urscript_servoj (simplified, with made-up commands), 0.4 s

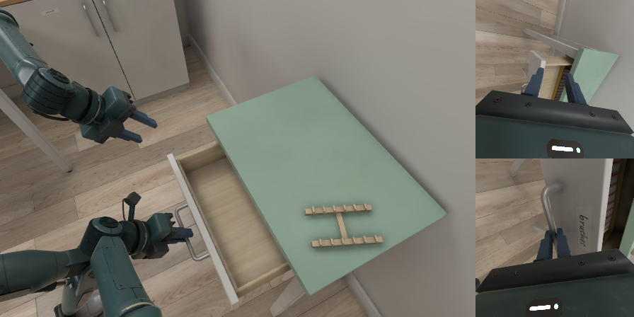R joints 77 13 -117 106 -152 80 24, 449 -20 26, 65 -3 -76, 76 -1 65, 10. L joints 93 54 -100 129 -126 76 -10, 461 188 193, 56 0 -83, 83 -1 56, 42. Torso joints 262. Base. Camera 462 -280 705, 25 49 -84, 88 -47 -1
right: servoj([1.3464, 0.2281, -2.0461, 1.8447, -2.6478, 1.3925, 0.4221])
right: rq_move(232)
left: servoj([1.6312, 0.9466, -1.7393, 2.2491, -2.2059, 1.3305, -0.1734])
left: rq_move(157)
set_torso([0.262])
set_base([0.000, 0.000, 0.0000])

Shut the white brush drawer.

right: servoj([1.3736, 0.2068, -2.0180, 1.5614, -2.5681, 1.1614, 0.2571])
right: rq_move(255)
left: servoj([1.6278, 0.9459, -1.7415, 2.2449, -2.2088, 1.3261, -0.1745])
set_torso([0.263])
